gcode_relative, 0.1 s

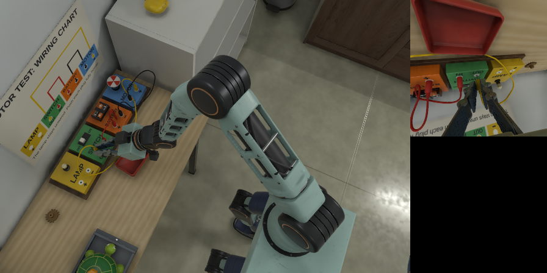R 637 -12 75, 72 27 -64, -34 94 1, 12. Base. Camera 237 204 1140, 10 -35 -93, -91 -40 5

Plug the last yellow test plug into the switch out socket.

G91 G1 X0.0 Y-0.1 Z-2.5 A0.0 B0.0 C0.0 S0.0
